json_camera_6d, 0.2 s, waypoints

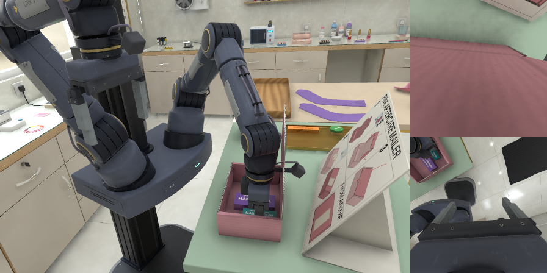R -156 -23 515, 7 89 45, -56 41 -72, 110. L 140 206 735, 8 89 45, -23 45 -86, 31. Base. Camera 545, -7 -89 -45
{"right": {"position": [-0.156, -0.023, 0.515], "rotation": [0.827, 0.197, -0.527, -0.558, 0.410, -0.721], "gripper": 0.110}, "left": {"position": [0.140, 0.206, 0.735], "rotation": [0.971, 0.037, -0.237, -0.227, 0.454, -0.861], "gripper": 0.031}, "base": [0.000, 0.000, 0.000]}

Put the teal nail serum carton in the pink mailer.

{"right": {"position": [-0.156, -0.023, 0.515], "rotation": [0.827, 0.197, -0.527, -0.558, 0.410, -0.722], "gripper": 0.110}, "left": {"position": [0.139, 0.206, 0.735], "rotation": [0.971, 0.037, -0.237, -0.227, 0.453, -0.862], "gripper": 0.046}, "base": [0.000, 0.000, 0.000]}
